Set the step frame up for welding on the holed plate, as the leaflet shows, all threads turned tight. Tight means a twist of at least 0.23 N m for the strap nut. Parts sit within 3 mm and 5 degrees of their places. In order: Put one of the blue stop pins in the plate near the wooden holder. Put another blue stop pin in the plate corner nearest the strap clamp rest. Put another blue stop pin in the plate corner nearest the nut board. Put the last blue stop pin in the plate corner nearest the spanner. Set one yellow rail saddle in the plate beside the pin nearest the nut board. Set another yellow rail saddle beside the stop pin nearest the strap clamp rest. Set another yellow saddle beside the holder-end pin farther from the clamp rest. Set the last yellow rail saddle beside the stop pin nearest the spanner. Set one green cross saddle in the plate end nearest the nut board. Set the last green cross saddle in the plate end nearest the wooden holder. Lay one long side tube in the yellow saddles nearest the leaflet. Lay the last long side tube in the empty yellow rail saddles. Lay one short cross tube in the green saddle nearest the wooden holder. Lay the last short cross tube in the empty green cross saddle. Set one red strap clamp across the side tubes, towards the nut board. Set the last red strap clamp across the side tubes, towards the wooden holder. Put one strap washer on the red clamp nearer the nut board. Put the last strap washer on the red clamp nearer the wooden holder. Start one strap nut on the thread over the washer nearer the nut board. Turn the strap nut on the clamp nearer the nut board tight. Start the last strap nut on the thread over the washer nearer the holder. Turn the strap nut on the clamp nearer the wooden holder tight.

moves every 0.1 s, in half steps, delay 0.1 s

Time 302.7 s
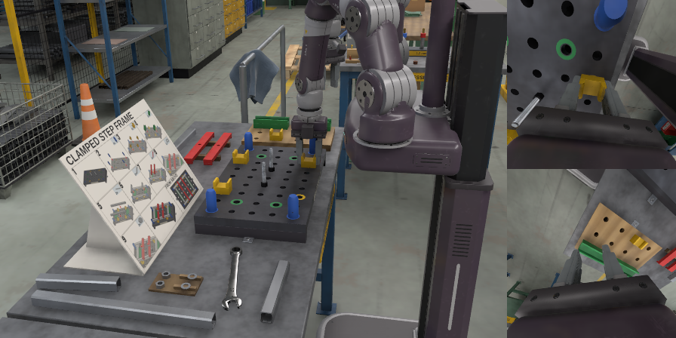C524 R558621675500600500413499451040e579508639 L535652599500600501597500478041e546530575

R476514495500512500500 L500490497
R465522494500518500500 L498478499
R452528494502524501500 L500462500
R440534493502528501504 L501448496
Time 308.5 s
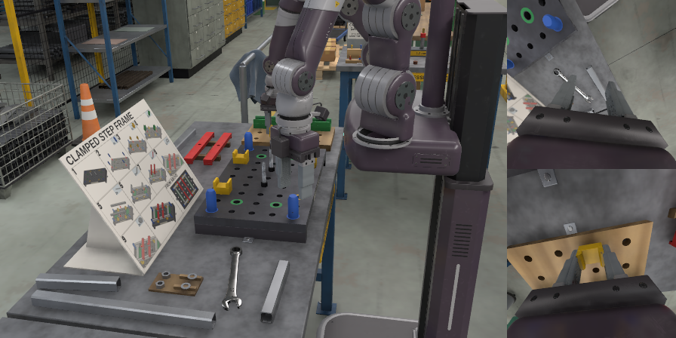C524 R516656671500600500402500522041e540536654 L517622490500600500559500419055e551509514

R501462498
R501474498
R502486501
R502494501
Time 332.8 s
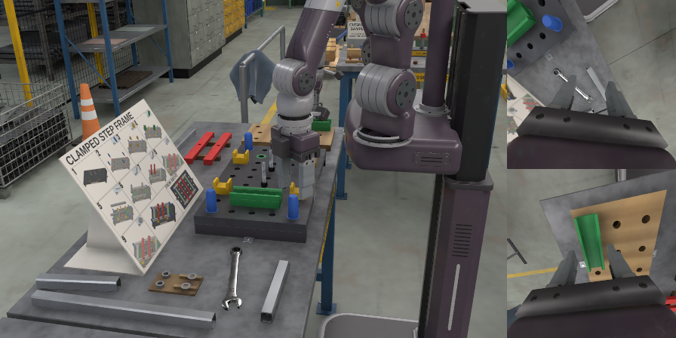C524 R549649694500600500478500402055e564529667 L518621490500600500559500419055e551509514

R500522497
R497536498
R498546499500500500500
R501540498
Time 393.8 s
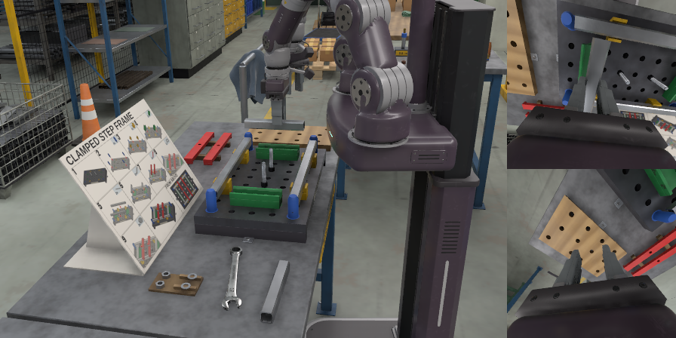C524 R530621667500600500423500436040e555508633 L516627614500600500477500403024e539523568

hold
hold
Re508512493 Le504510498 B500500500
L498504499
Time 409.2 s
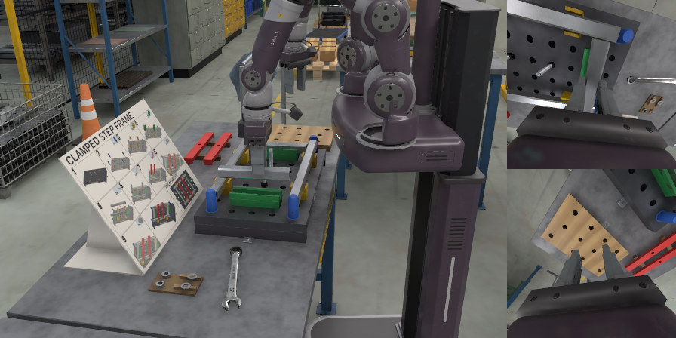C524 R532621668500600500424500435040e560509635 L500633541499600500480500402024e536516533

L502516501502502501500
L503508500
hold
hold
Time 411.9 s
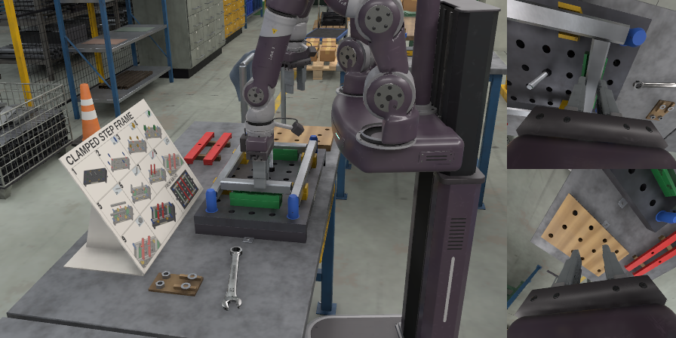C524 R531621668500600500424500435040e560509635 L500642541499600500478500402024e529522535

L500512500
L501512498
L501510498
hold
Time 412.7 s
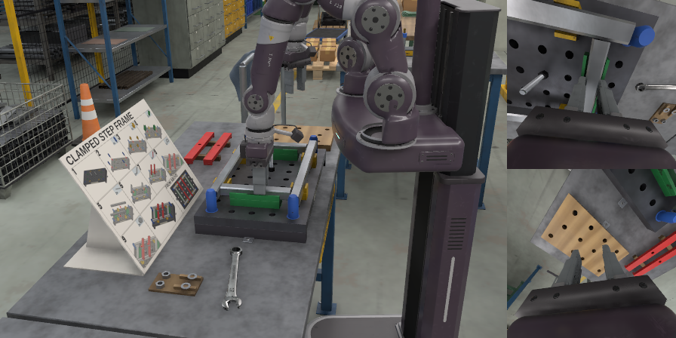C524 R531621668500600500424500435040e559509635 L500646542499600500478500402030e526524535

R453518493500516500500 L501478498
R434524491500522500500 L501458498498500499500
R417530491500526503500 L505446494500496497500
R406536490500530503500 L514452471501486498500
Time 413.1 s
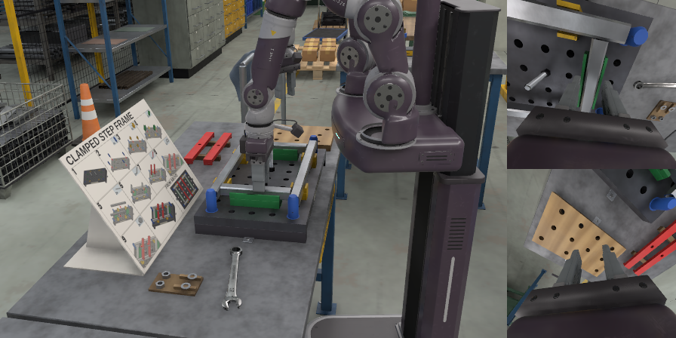C524 R521625667501600500416501445040e551513639 L500641541499600500478500402041e530521535

R400538488500534503500 L525466446501476498500
R396538485500534503500 L528478431498470499500
R395538487500534503500 L533482425498466499500
R397538488500534503500 L534482423500464500500
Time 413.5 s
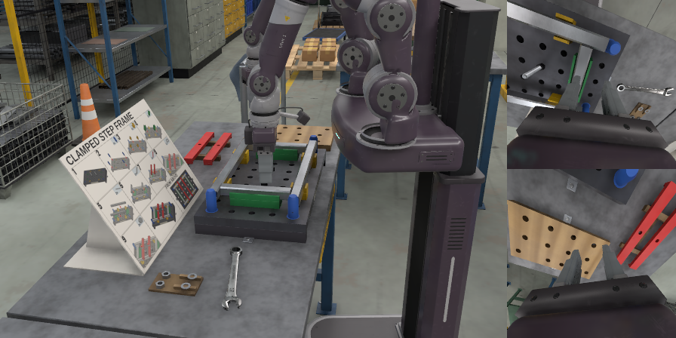C524 R502633665501600500407501464040e535521643 L504633534500600501491501400041e538515528

R397538488500534503500 L533482425500464500500
R396538490500534503500 L533482425498464499500
R398538489500534503500 L534484423497464498500
R401538489500534503500 L536484422498462499500
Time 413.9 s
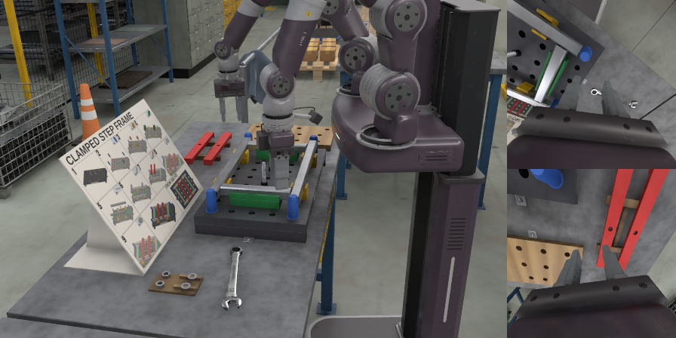C524 R476643663502600500400502492040e518534644 L511629515500600501521501402041e545512520

R407536491500532503500 L534482423498464499500
R423532493500526503500 L534482423498464499500
R440530493500520503500 L534484423498464499500
R464530495502512504500 L534484428497466498500
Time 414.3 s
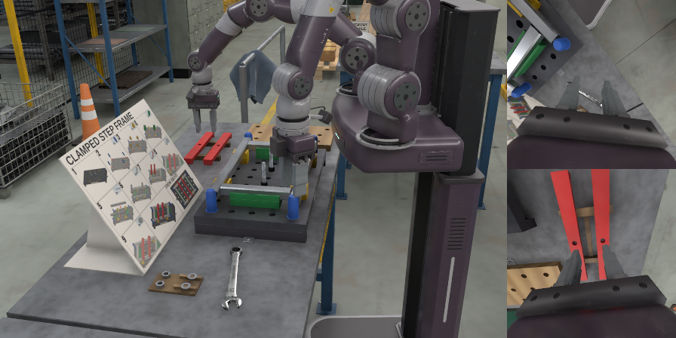C524 R456651661502600500401502515040e506550643 L518626499500600501547501412041e552510515

R483528500 L532484429497468498500
R494518501500502503500 L527486440497472500500
R500508500 L523488449498476499500
R502502501 L517492463498482499500
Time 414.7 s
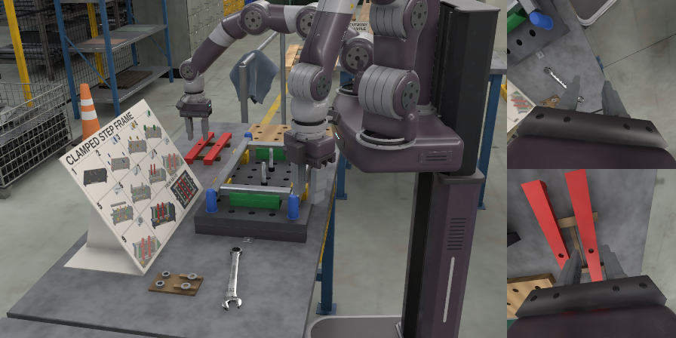C524 R451657660501600500402501521040e503558643 L525622484499600501566501425041e555509511

L511496476498490499500
L507498488498494499500
L505498494
hold
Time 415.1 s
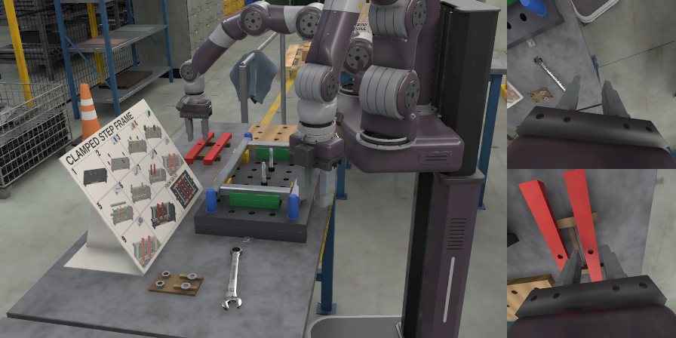C524 R451658660501600500402500521040e503558643 L527621479500600501573500432041e556509509

R503498500
hold
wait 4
R501498498
hold
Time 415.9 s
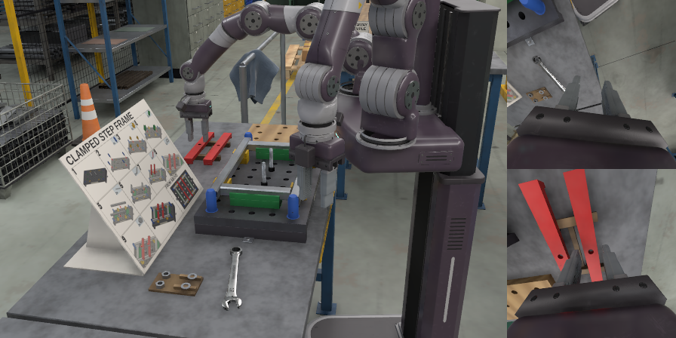C524 R451658660500600500402500521040e503558643 L527621478500600500573500432041e556509509

hold
R503498500
hold
R502500501
R503506502
R505514504
R505524504497502500500
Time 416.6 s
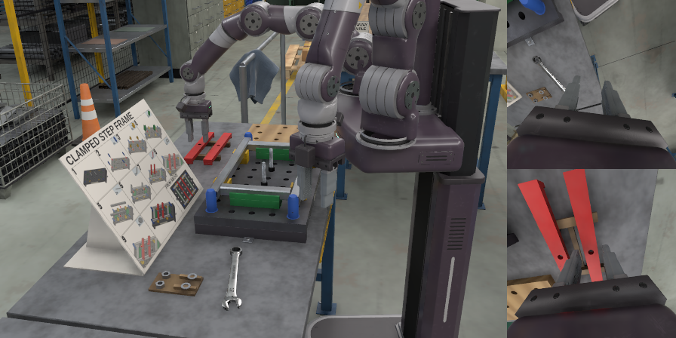C524 R451659660501600500402500521040e503558643 L527621478500600500573500432041e556509509

R503528502
R502520501
R500510500
hold
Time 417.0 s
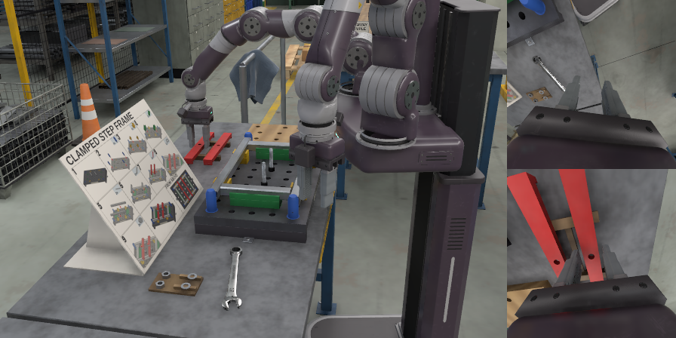C524 R451664661501600499402501522040e502562644 L527621478500600500573500432041e556509509

R503498500
R503498500502500501483
R503498500
hold
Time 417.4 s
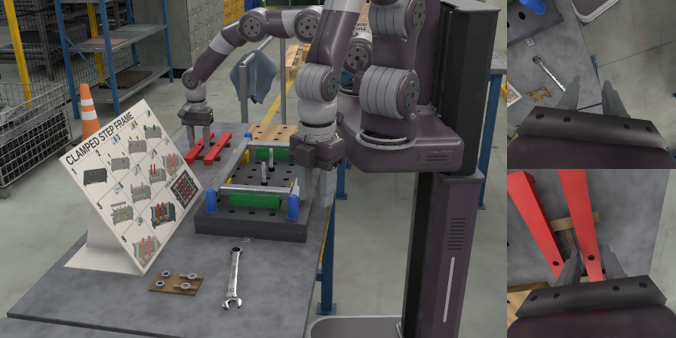C524 R452664661500600500402500522040e502563644 L527621478500600500573500432041e556509509

hold
hold
hold
R502496501500500500490
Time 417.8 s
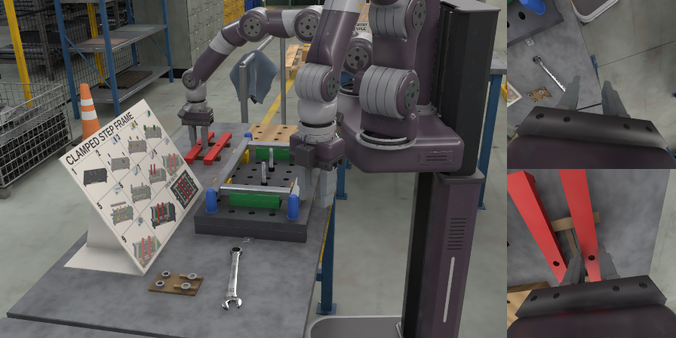C524 R452664661500600500402500522027e502562644 L527621478500600500573500432041e556509509

R502490501500500500490
R503478500500500500490
R501456498
R501438498
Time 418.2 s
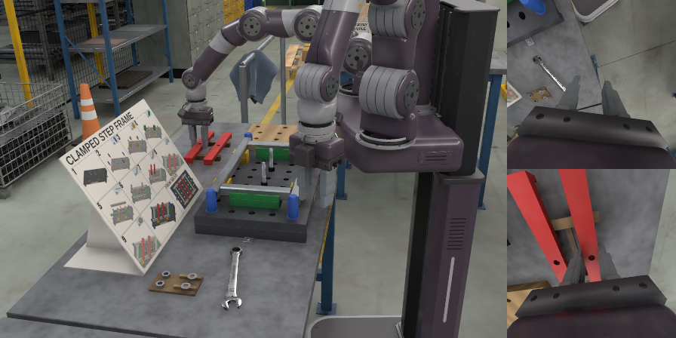C524 R452663661500600500402501522027e502561644 L527621478500600500573500432041e556509509

R501430498
R500432500
R502450501
R502468501
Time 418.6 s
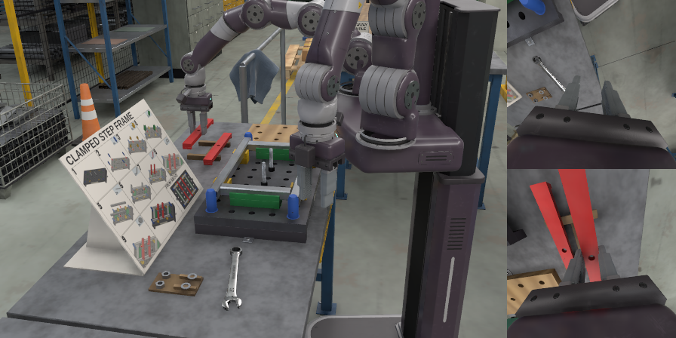C524 R452652661500600500402500522027e505552643 L527621478500600500573500432041e556509509

R500482500
hold
hold
hold
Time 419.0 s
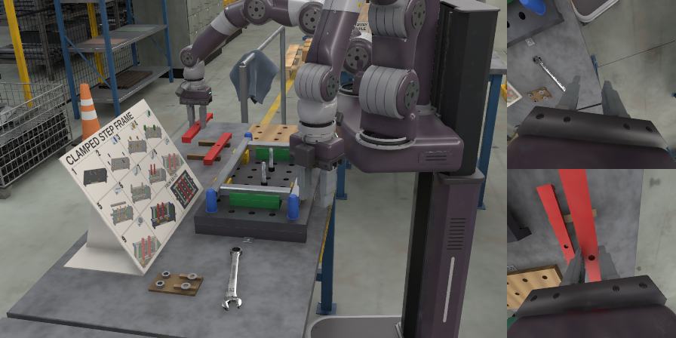C524 R451647661500600500402500522027e505550643 L527621478500600500573500432041e556509509

R504482498
R505472496500498500500
R510468483500492500500
R521470465500484500500
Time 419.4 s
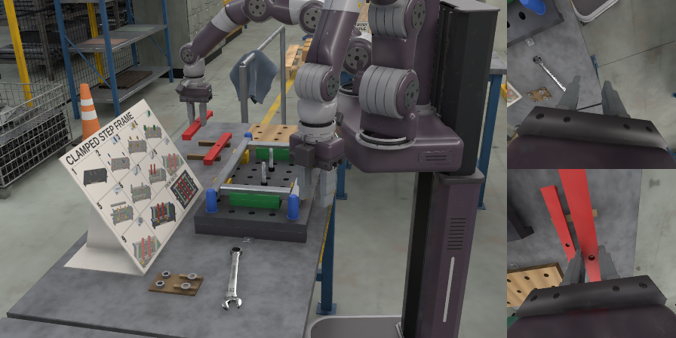C524 R452644660500600500402501521027e506548642 L527621478500600500573500432041e556509509

R531476448500476500500
R538482436500470500500
R542484427500466500500
R544484421500464500500
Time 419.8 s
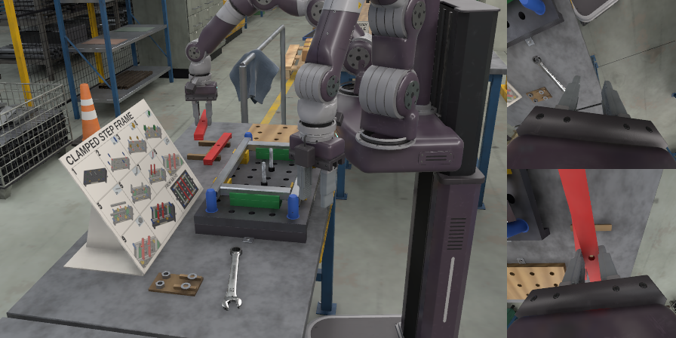C524 R459640648500600500400500501027e510540636 L527621478500600500573500432041e556509509

R544486423498464499500
R546486422498462499500
R546486422498464499500
R546484422501464498500
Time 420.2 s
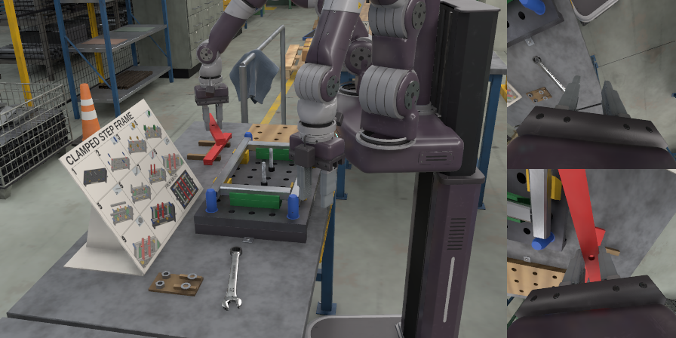C524 R468638631500600500404500472027e516532627 L527621478500600500573500432041e556509509

R546486422501464498500
R544486421498462499500
R546486422498464499500
R544486423498464499500
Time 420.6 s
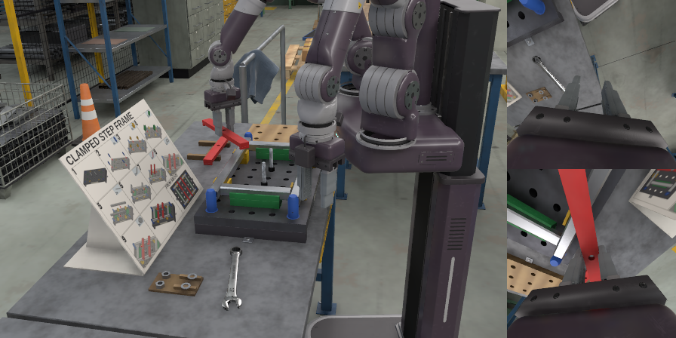C524 R477636614500600500415500447027e522526618 L527621478500600500573500432041e556509509

R546486422498462499500
R546486422498464499500
R546486422500464500500
R544486423500464500500
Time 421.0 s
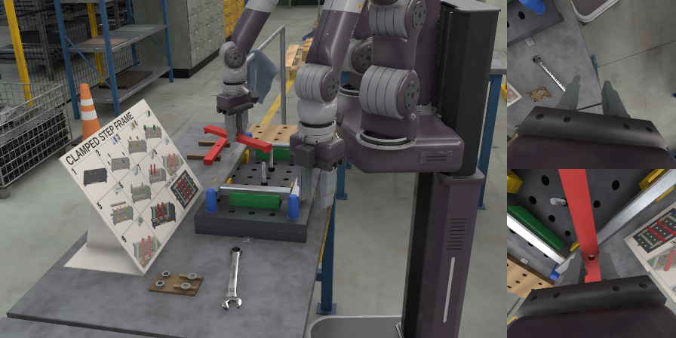C524 R487634597500600500433500426027e528523609 L527621478500600500573500432041e556509509

R546486422498462499500
R547484423498462499500
R546484425498464499500
R542486429498466499500
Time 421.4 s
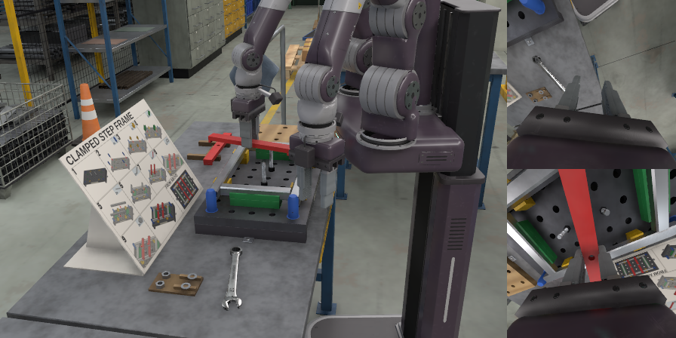C524 R497632580500600501457501410027e534520601 L527621478500600500573500432041e556509509

R536492437498470499500
R529496451500478500500
R518508469500486500500
R508518486498492499500
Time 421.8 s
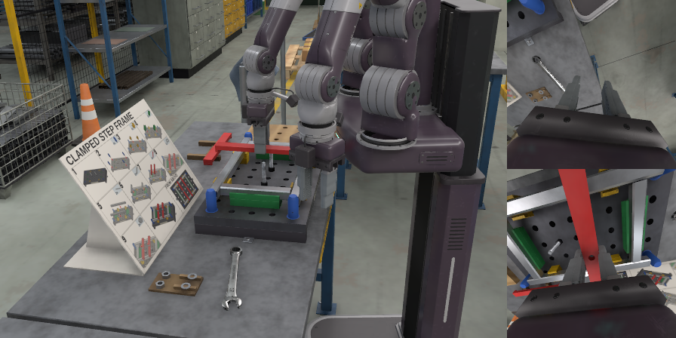C524 R504632568500600501476501403027e539520594 L527621478500600500573500432041e556509509

R502516497
R502506501
R502498501
hold
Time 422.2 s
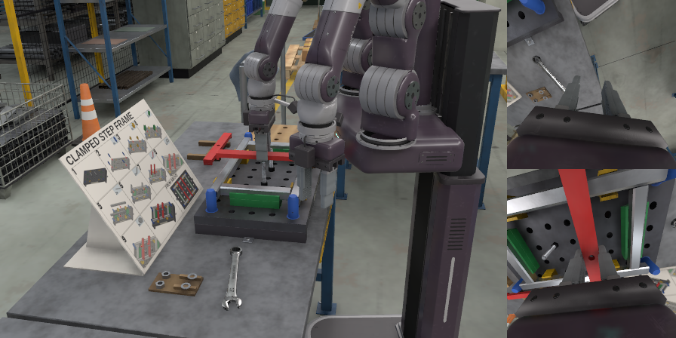C524 R504635567501600500478500402027e537522592 L527621478500600500573500432041e556509509

hold
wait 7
R502496504
hold
hold
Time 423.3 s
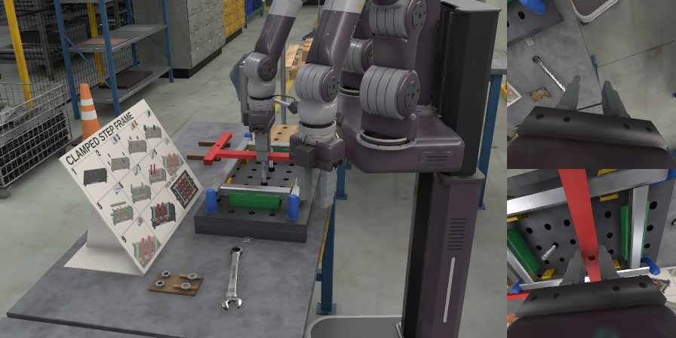C524 R504635567501600500478500402027e537522592 L527621478500600500573500432041e556509509

hold
R503496502
R503500502
R502502504500500503500
R502504504
R504504505
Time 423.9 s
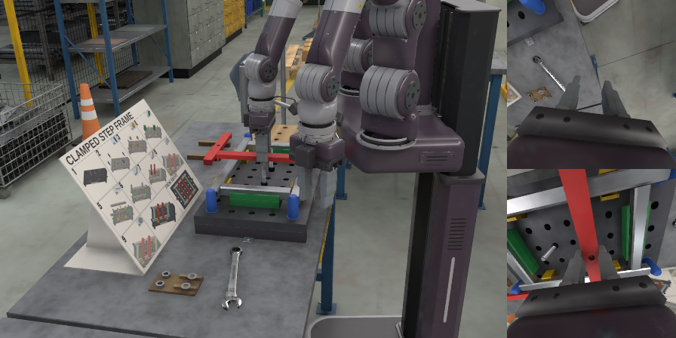C524 R504636567500600500478500402027e537523592 L527621478500600500573500432041e556509509

R502504504
R502504504
R503506502
R503506502
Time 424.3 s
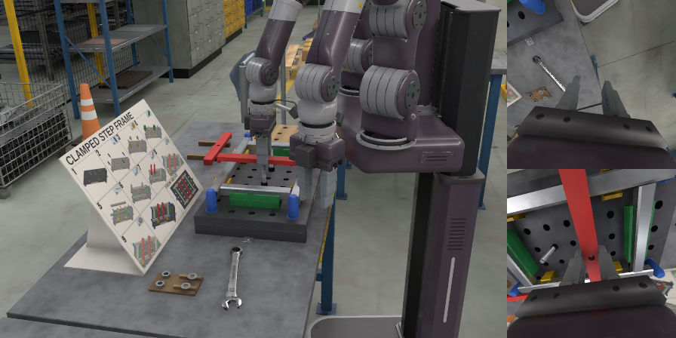C524 R504638568500600501478500402027e536524591 L527621478500600500573500432041e556509509

R502508501
R502514501
R502518501
R502496501
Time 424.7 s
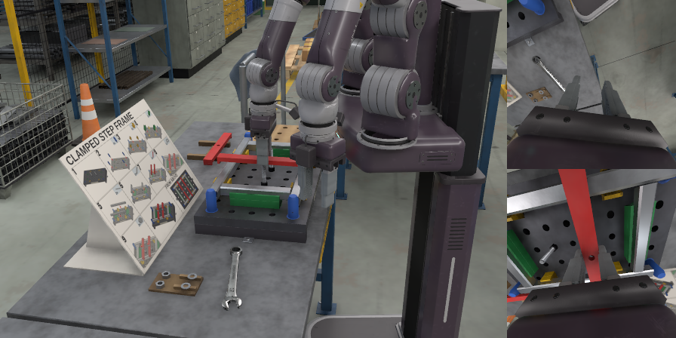C524 R504639568499600500478500402027e536524591 L527621478500600500573500432041e556509509

hold
hold
hold
hold
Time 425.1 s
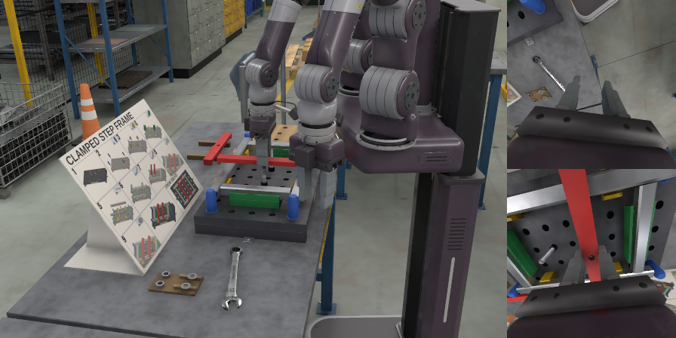C524 R504639567500600501478501402027e536524591 L527621478500600500573500432041e556509509

hold
R503488502
R503482502
R502478504
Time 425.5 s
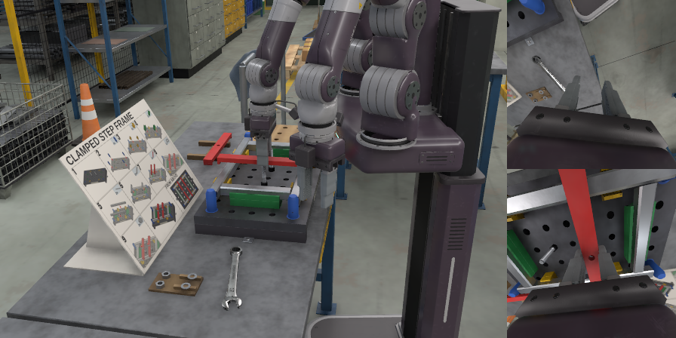C524 R504638567500600501478501402027e536524591 L527621478500600500573500432041e556509509

R502480504
R502486501
R502492501
hold
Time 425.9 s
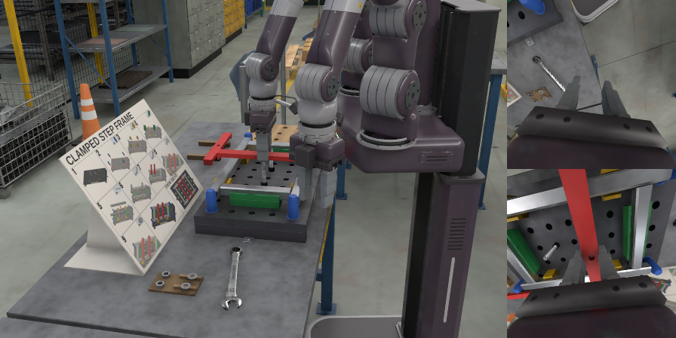C524 R504636568500600501478500402027e537522592 L527621478500600500573500432041e556509509

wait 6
R502496501
R502500501
R502504501
R503506500499500502500
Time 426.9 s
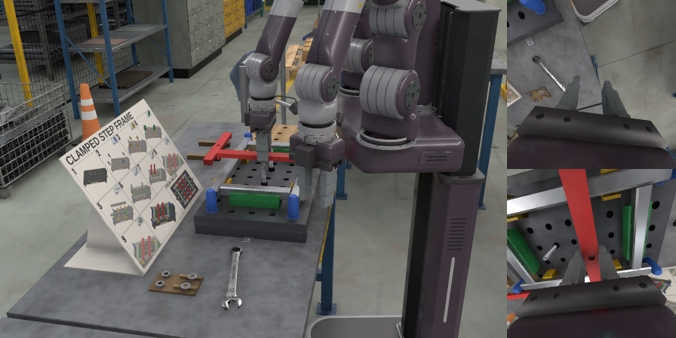C524 R504636568500600501478501402027e537522592 L527621478500600500573500432041e556509509

R503506500
R502504501
R502504501
R502506501
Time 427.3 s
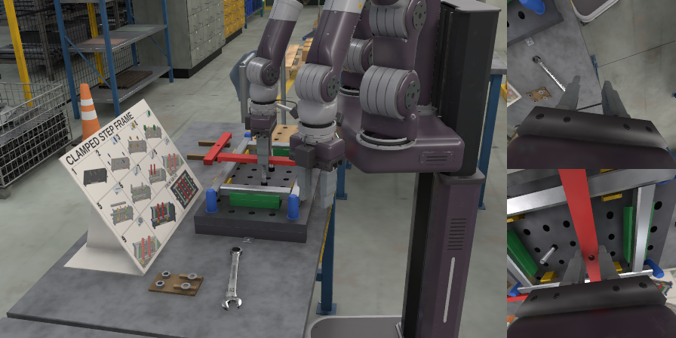C524 R504638567499600500478500402027e536524591 L527621478500600500573500432041e556509509

R500506503
R502506504
R503506502
R503506502
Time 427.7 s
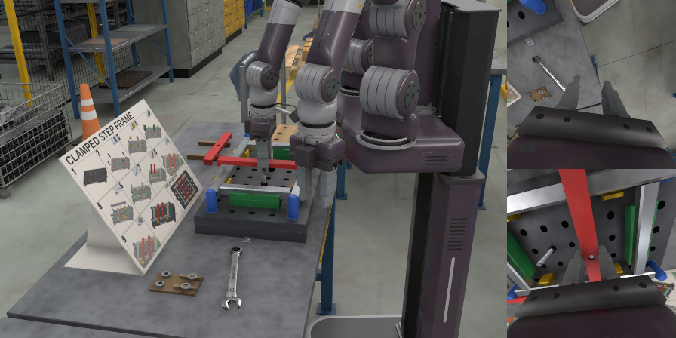C524 R504641567499600500478500402027e535525590 L527621478500600500573500432041e556509509

R502506501
R502506501
R502504501
R502502501
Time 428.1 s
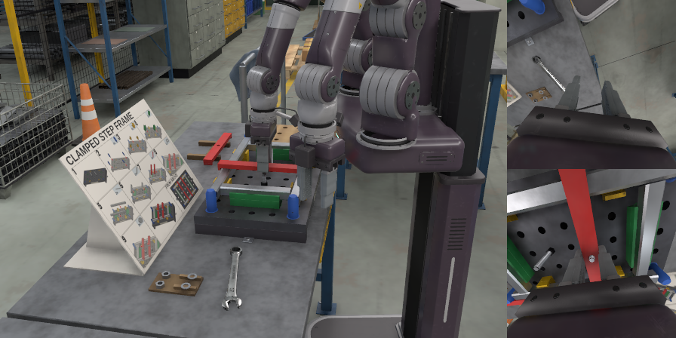C524 R504644567499600500478500402027e534527589 L527621478500600500573500432041e556509509

R502502504
hold
hold
R502498501
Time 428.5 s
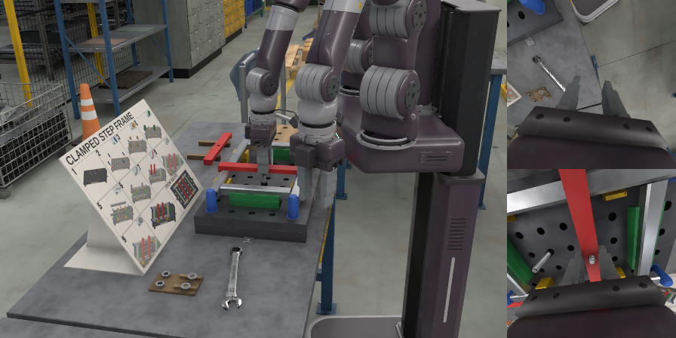C524 R504644567500600500478500402027e533527589 L527621478500600500573500432041e556509509

hold
R500494503500500500500
hold
hold
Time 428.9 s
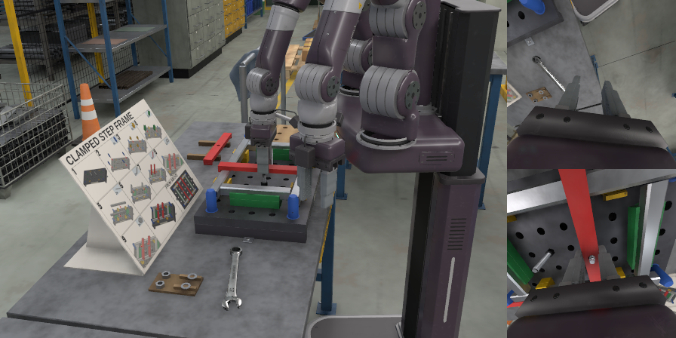C524 R504644567500600500478500402027e533527589 L527621478500600500573500432041e556509509

hold
R503498502500500500514
hold
hold
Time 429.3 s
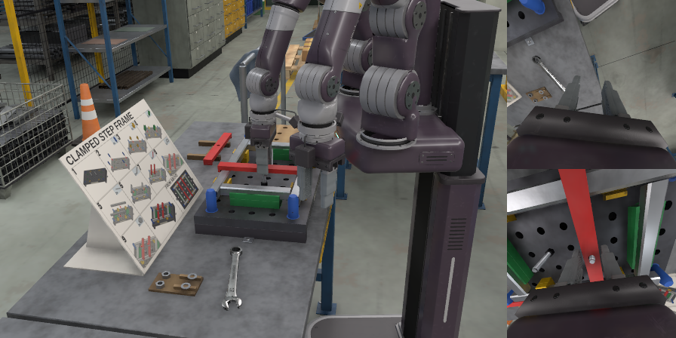C524 R504644567500600500478500402041e533527589 L527621478500600500573500432041e556509509

R502500501
hold
R500492503
R500482503500500503500
R502462504
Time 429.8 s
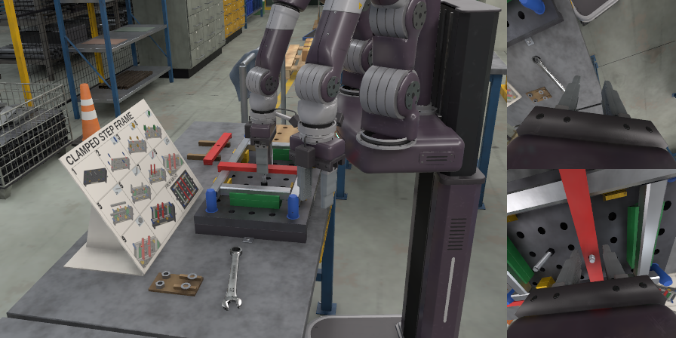C524 R504644567500600500478500402041e533527589 L527621478500600500573500432041e556509509

R501442508500502500500
R495452534500514497500
R488476563500526497500
R482492584500532500500
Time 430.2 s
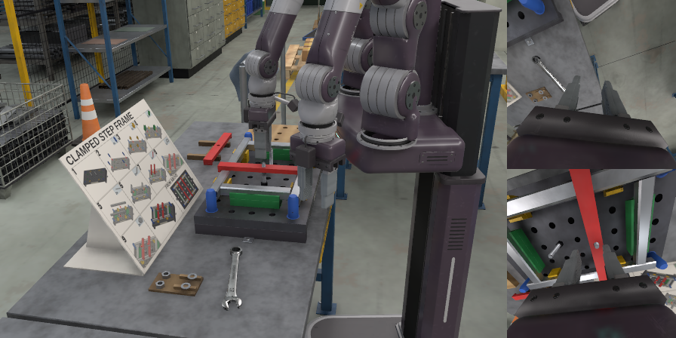C524 R503634572500600500471500404041e537521594 L527621478500600500573500432041e556509509

R480498590500536500500
R481500593500538500500
R481500596503538500500
R480500595503538500500
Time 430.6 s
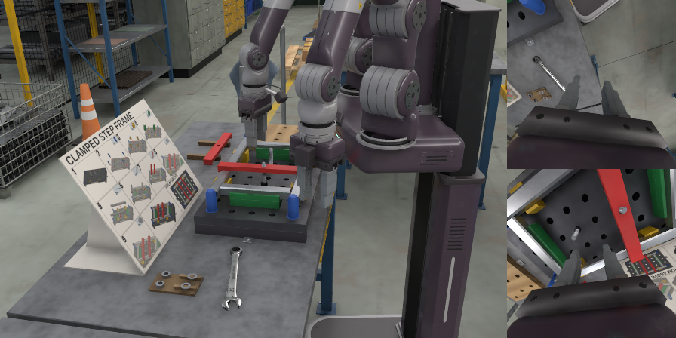C524 R499634591500600499447499415041e536519604 L527621478500600500573500432041e556509509

R481500596502540501500
R481500596502538501500
R481500596503538500500
R481502593503538500500
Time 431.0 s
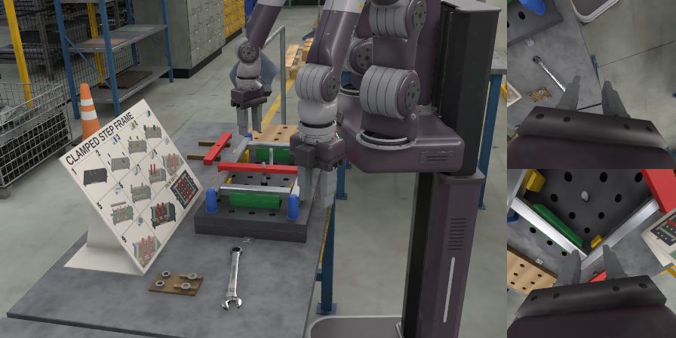C524 R495633611500600499425499434041e534519614 L527621478500600500573500432041e556509509

R479504592502538501500
R476508587502538501500
R474514583503538500500
R470522577503538500500
